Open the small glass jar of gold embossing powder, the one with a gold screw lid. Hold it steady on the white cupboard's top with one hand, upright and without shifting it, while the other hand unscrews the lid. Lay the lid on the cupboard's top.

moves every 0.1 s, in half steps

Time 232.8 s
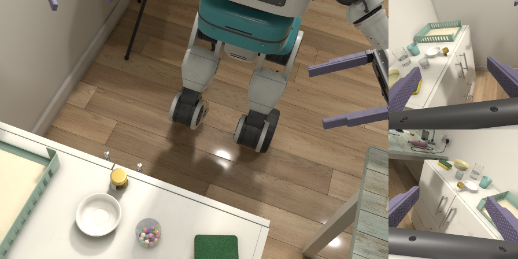C559 R446686449543527414416477451128e444728542 L574675380407536493496509599128e658714420

R500500500500500500460 L500500500500500500460
R502506495501500497460 L491504500500498500460
R506518484503502492460 L479512497500498500460
R515534462509506482500 L455526493501494502500
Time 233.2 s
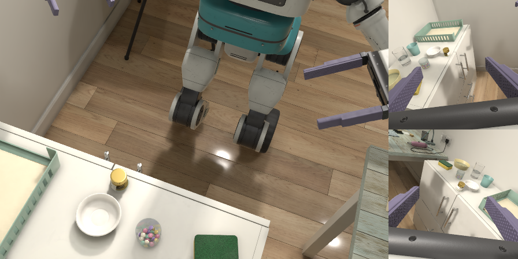C559 R447689446543527414414482452117e445729542 L570677379407536491494509599111e657715420

R523548436514510473500 L428538488502490504460
R530552419516510468460 L412548486502488504462
R533548411515510466463 L407550486501486502500
R534538409516512468500 L410550487501486502500e458534495
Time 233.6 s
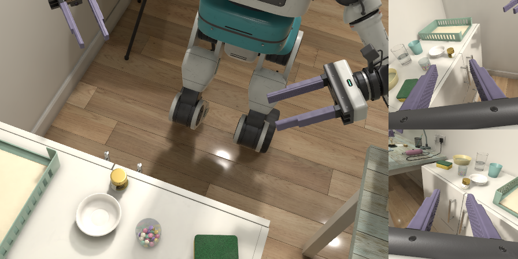C559 R454700428543527414410509458051e445729541 L551688376408534483485508599062e651721420

R535528406518512467500 L410548487502488504500
R535522406519514469500 L412550486502488504500
R533518407523518474500 L415548485502488504500
R531512417526518481500 L425542487502488504500
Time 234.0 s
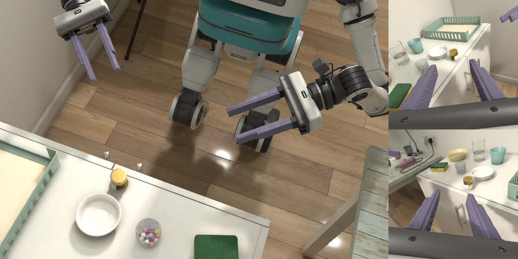C559 R462705407540533415411535471051e433718534 L532698374408532476476506597062e640728418

R521510437525518488500e448426445 L440534491501490502500
R512508450523518493500e472470431 L452528492501492502500
R511506453522518496500e489506412 L456526492501494502500
R514506449525520497500e502518391 L454528491501494502500
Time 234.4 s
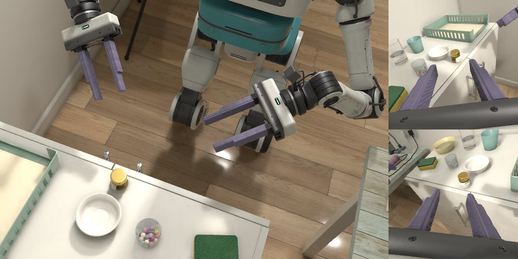C559 R465707395531547417410543491051e426710518 L521705372410531471471505595062e632733419

R515508447530524497500 L449530491501492502500
R514508445533528500500 L447532492499492503500
R516508440536530501500 L445534491500492504500
R520508426543540502500 L433542485502490504500
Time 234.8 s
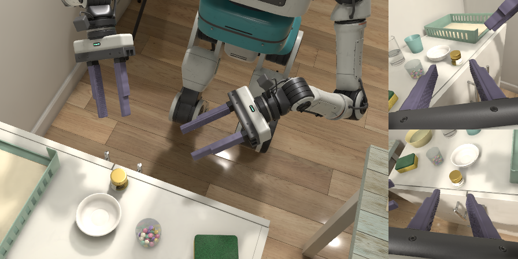C559 R469709382514568428412542522051e429709488 L508712369411529465465504593062e622738421

R523508418546548505500 L422550484502488504500
R522508421544548508500 L423550483502488504500
R520510429539546508500e591418375 L429546485502490504500
R514514440533544509500e584416407 L440542486500490504500
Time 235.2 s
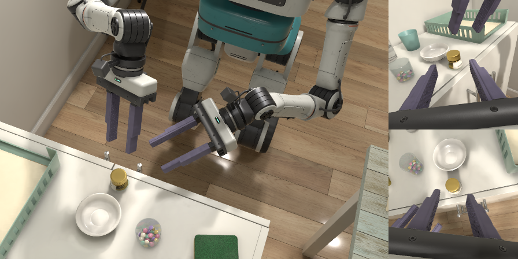C559 R474711365488588454426523563051e447693454 L491723366413527458457502590062e608742425

R507520455527540511500e582430430 L455536488500490504500
R503522463525538510500e590446442 L463532487502492504500
R501526473520534510500e585460455 L468528489501494502500
R498528486515526508500e568478470 L478522491501494502500
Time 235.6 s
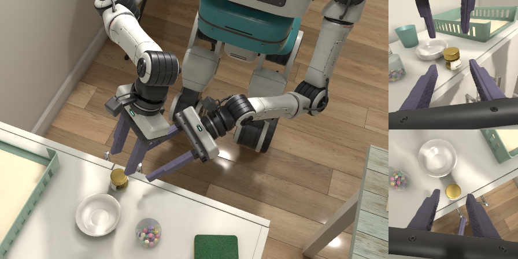C559 R475716358470593477446503584051e467680440 L483730363415525454452500588062e599745430

R496520495509516505500 L486514493
R497512499 L494508496500498500500
hold
hold
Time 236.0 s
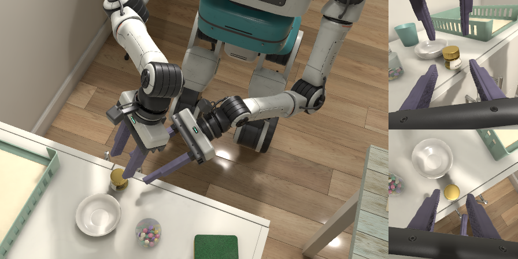C559 R474718358468593481450500586051e473679438 L482731363416525452451500587062e597745431

hold
R502502499500500500500
R499502498 L499500498
R498508496 L490504494
R495518494 L478506486
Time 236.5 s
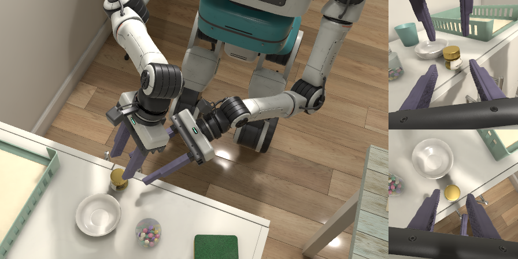C559 R474719358468593481450500586051e473679438 L481731362416525452451500587062e596744431

R492530493 L466510479
R489536492 L458514476
R488532493 L461512479
R491524495 L470508483
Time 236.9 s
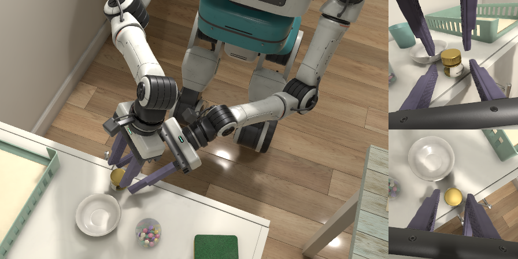C559 R472726356468593481450500586051e472682438 L473734357416525453451500587062e590741428

R494516496 L481506487
R496510497 L488502493
hold
R500500500
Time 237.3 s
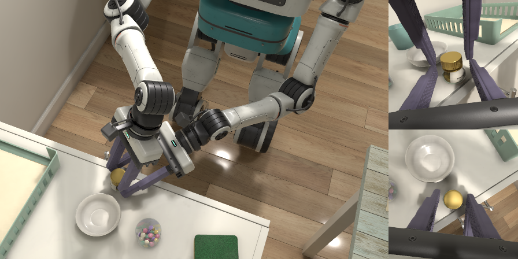C559 R471728356468593481450500586051e472683438 L470735355416525452451500587062e587739427

R500500500500500500460 L500502500500500500460
R500502500500500500460 L500502500500500500460
R500502500500500500460 L500500500500500500460
R499500498500500500460 L500500500
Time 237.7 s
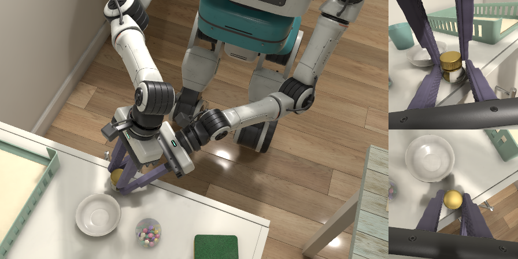C559 R471728356468593481450500586036e472683438 L470735355416525452451500587042e587739427

R499500498500500500490 L500500500500500500460
R500500500498500501490 L498500501500500500490
R500500500498500501490 L500500500500500500490
L500500500500500500490
L500500500
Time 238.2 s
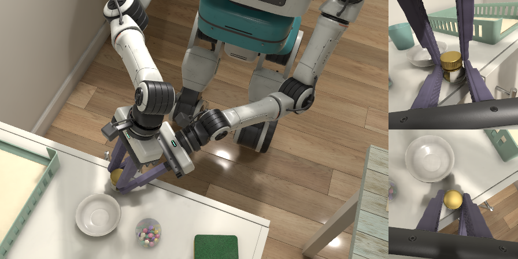C559 R471728356467593481450500586036e472684438 L470735355416525452451500587041e587739427

hold
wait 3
R500500500500484500500
R501500497500466500500
R501500497500444500500
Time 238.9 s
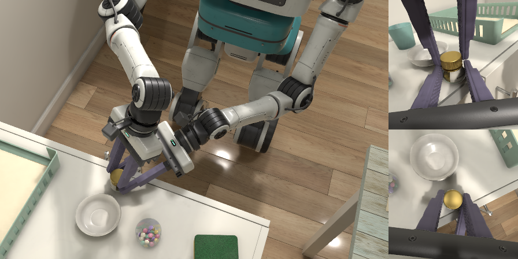C559 R471728355471593476436500577036e469685440 L470735355417525451449500586041e586739428

R503500496500428500500
R504500498500422500500
R504498498500424500500
R504498498500424500500
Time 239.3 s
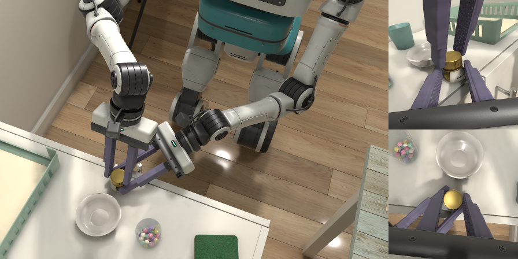C559 R471728355489593464405500530036e456688446 L470735355416525452451500587041e587739427

R504498498500424500500
R504500500500426500500
R504500500501426502500
R504498500501426502500
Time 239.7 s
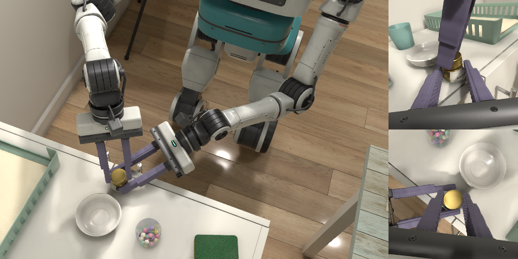C559 R472728355510593464404500473036e451688450 L470735355416525452451500587041e587739427

R503498501500428500500
R503498501498436501500
R503498501498450501510
R503498501498472501500
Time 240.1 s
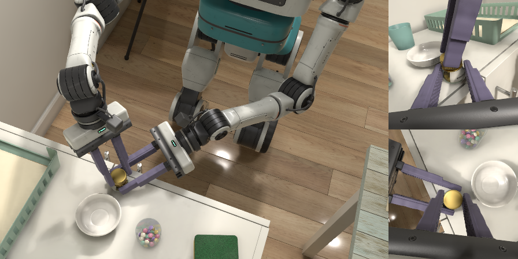C559 R473728355525593471424500435036e454685447 L470735355416525452451500587041e587739427

hold
hold
hold
hold
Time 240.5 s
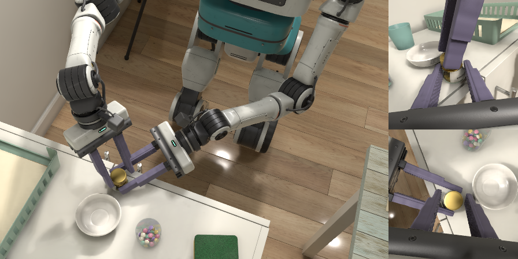C559 R473728355525592471425500434046e454685447 L470735355416525452451500587041e587739427

R497502499501502502500
R497502499501516502500
R497500499500534500500
R496502500500552500500e485522511
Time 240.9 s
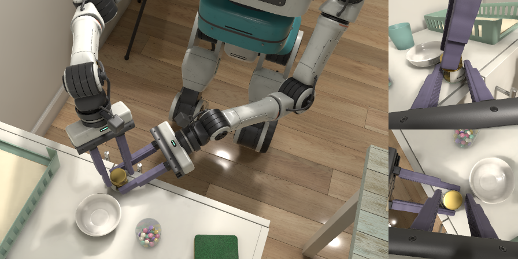C559 R472728355519593467414500449046e453686448 L470735355416525452451500587041e587739427

R497502499500568500500
R497500499500574500500
R497500499499574498500
R497502499501574497500
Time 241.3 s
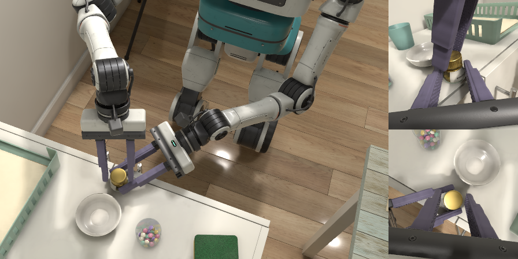C559 R472728355499593462400500502046e452689449 L470735355416525452451500587041e587739427

R496500502502576499500
R496498502500576500500
R498500501500576500500
R498500501500574500500
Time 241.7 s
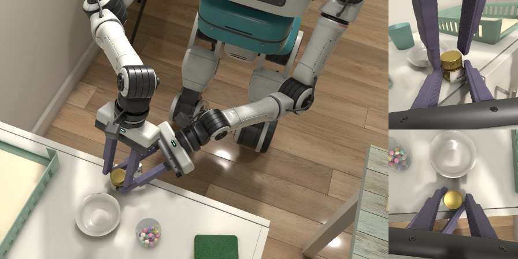C559 R471728355479593469418500557046e459687444 L470735355416525452451500587041e587739427

R498500501500572500500
R498500501500562500500
R499500503500548500460
R499500503498528501460
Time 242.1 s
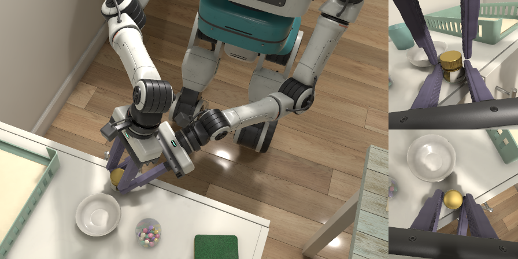C559 R471728356468593481449500586046e471683439 L470735355416525452451500587041e587739427

R500498500498508501460
hold
R500500500500500500461
hold
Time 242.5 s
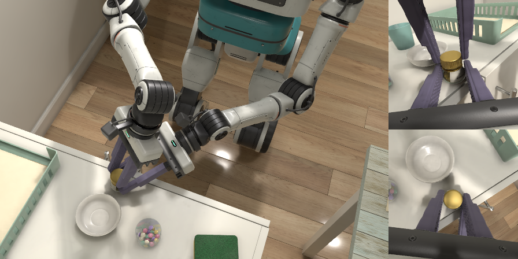C559 R471728356468593481450500587036e472683439 L470735355416525452451500587041e587739427

R500500500500496500500
R499500498500484500500
R499500498500468500500
R501500497500448500500
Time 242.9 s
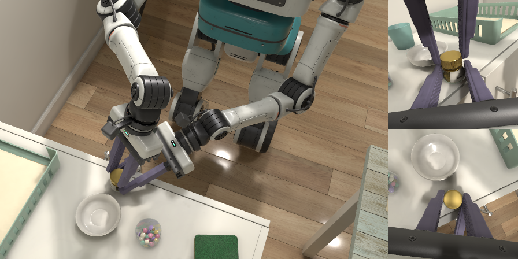C559 R471728355472593475435500576036e468684440 L470735355416525452451500587041e587739427

R501500497500432500500
R503500496500426500500e449522528
R504500498501424502500
R504500498501424502500
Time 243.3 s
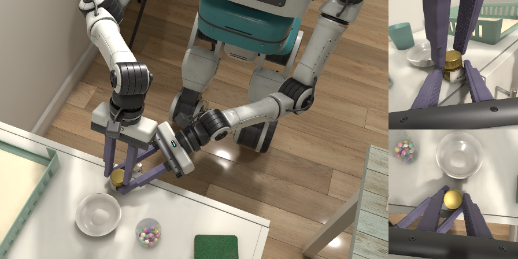C559 R471728355489593464404500530036e456688446 L470735355416525452451500587041e587739427

R504500498500424500500
R504500498500426500500
R504500498499426503500
R504500500499426503500
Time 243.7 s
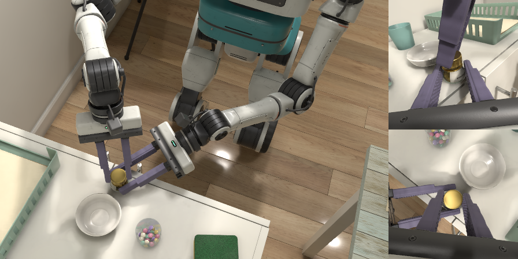C559 R472728355511593464404501473036e451688450 L470735355416525452451500587041e587739427

R504500500499426503500
R504500500498436501500
R503500501498450501510
R502500499499472503500
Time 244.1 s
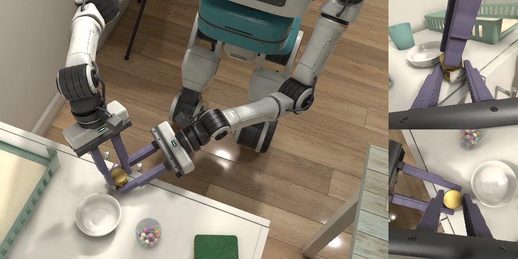C559 R472727355525593472424501435036e454685447 L470735355416525452451500587041e587739427

hold
hold
hold
R498502501500500500500
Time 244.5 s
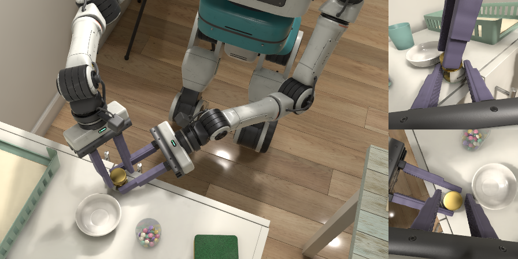C559 R473727355525593472425500434046e455684447 L470735355416525452451500587041e587739427

R498500501500502500500
R498500501500516500500
R499500498500534500500
R496500497500554500500
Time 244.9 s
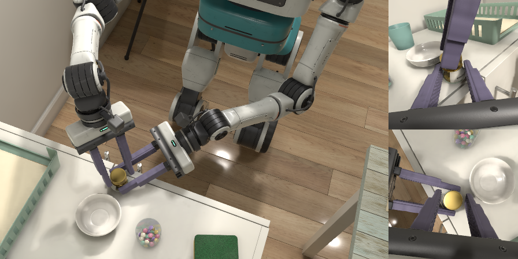C559 R472727355519593468414500449046e453686448 L470735355416525452451500587041e587739427

R497500499500568500500
R497500499500572500500e496514506
R497500499500574500500
R497500499500576500500
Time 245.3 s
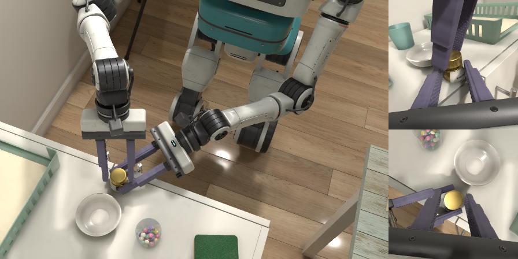C559 R472728355499593462400500502046e452688449 L470735355416525452451500587041e587739427

R496500502500576500500
R496500502499574498500
R496500502499574498500
R496500502500576500500
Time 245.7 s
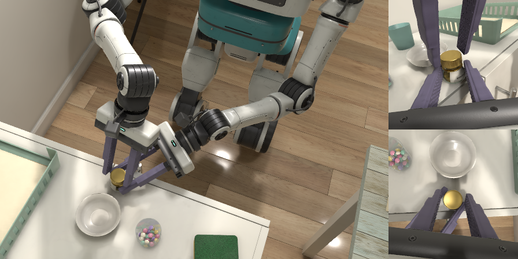C559 R471728355479593469417500556046e459687445 L470735355416525452451500587041e587739427

R498500501500574500500
R498498501500562500500
R499500503500548500460
R499500503500528500460
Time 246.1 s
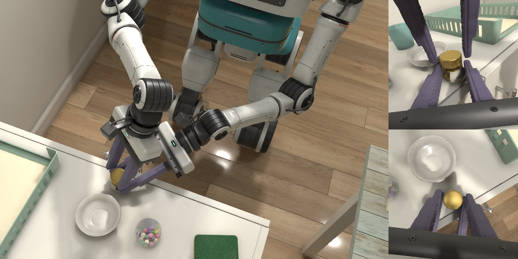C559 R471727355468593481449500586046e471683439 L470735355416525452451500587041e587739427

R500500500500508500460
hold
hold
R500500500500500500490
R500500500500498500490
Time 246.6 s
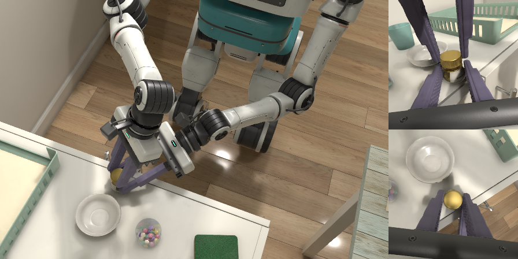C559 R471727355468593481450500587036e472682438 L470735355416525452451500587041e587739427

R502500499500484500490
R502500499500466500500
R501500497500446500500
R503500496500432500500
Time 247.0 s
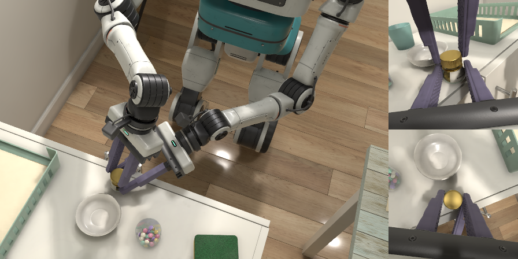C559 R471727355473593474430500571036e465684441 L470735355416525452451500587041e587739427

R504500498500428500500e449522528
R504500498500426500500
R504500498500424500500
R504500498500426500500
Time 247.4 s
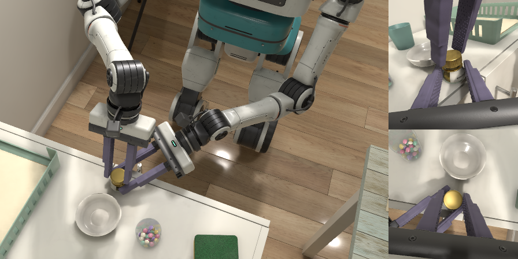C559 R472727355492593463403501522036e454688447 L470735355416525452451500587041e587739427

R504500500501426502500
R504500500499426503500
R504500500500424500500
R503500501500426500500
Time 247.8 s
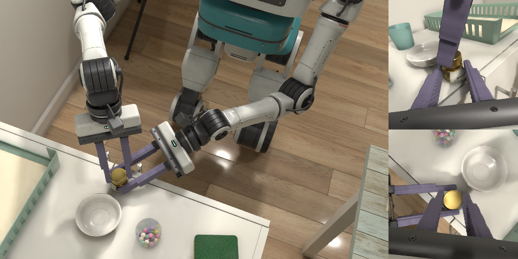C559 R472727355513593465406501466036e452687449 L470735355416525452451500587041e587739427

R503500501498438501500
R503498501499452503500
R500496500501472502500
R500492500
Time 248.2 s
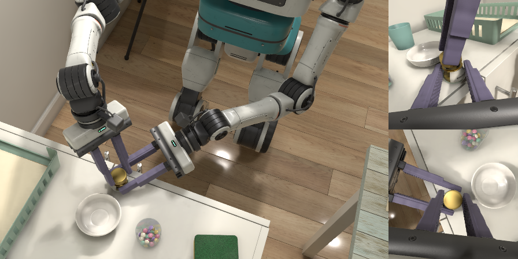C559 R473727355525593472424500434036e455684447 L470735355416525452451500587041e587739427

hold
hold
hold
R500490500 L500500500500500500521
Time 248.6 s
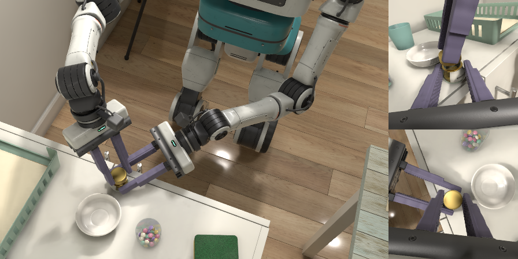C559 R473726355525593472425500434036e455683447 L470735355416525452451500587041e587739427

R498478501
R486472504500504500500
R469476508500508500500
R441488515500512500500
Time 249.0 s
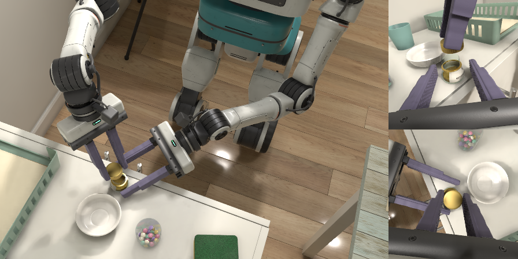C559 R469721356524593471423500437036e454681447 L470735355416525452451500587062e587739427

R423504519500516500500 L503500501
R429530518500518500500 L520494510
R444554513500518500500 L542488522502500499500
R468560506500514500500 L562482533505502491500
